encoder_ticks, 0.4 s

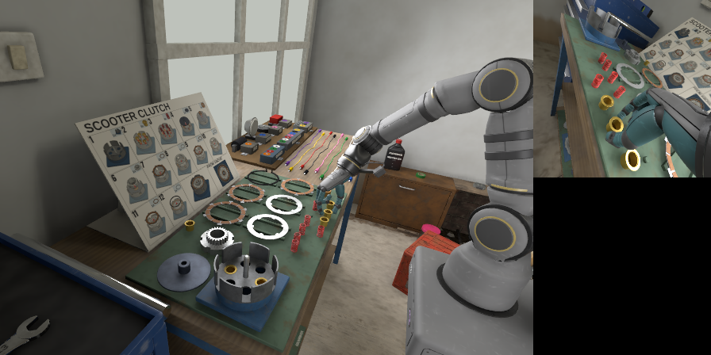R joints 36 14 5 119 48 53 -100, 408 -77 850, -11 14 -98, 77 63 0, 15, tips 13 20 104, 13 59 105, 5 37 62. Torso joints 455. Base. Camera 303 620 1279, 35 -82 -45, -90 -42 7
2453,2209,2100,3406,2599,2656,915,15,13,20,104,13,59,105,5,37,62,455,0,0,2048

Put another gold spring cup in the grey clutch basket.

2453,2213,2101,3409,2603,2651,910,6,13,26,104,13,52,105,5,37,62,455,0,0,2048
